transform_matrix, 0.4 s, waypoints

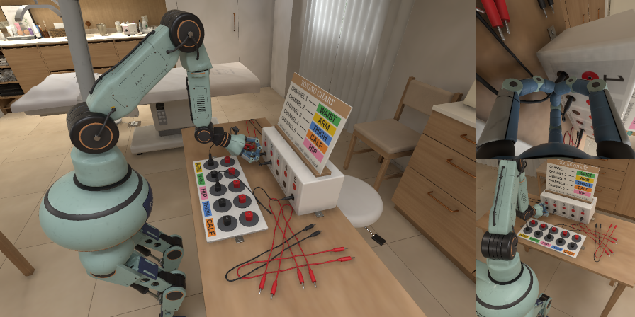R 507 98 41, 85 -10 -52, 27 -75 60, 1, tips 0 -9 133, 5 3 129, -9 5 133. Base. Camera 232 -704 612, 18 80 -57, 97 -24 -2
matrix: 0.450 0.274 0.850 0.507 0.651 -0.753 -0.101 0.098 0.612 0.599 -0.517 0.041; gripper: 0.001; thumb: 0.000 -0.009 0.133; index: 0.005 0.003 0.129; middle: -0.009 0.005 0.133
base: 0.000 0.000 0.000

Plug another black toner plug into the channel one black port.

matrix: 0.446 0.270 0.854 0.516 0.649 -0.754 -0.100 0.098 0.616 0.599 -0.511 0.039; gripper: 0.011; thumb: 0.000 0.009 0.117; index: -0.014 -0.008 0.112; middle: 0.014 -0.008 0.110
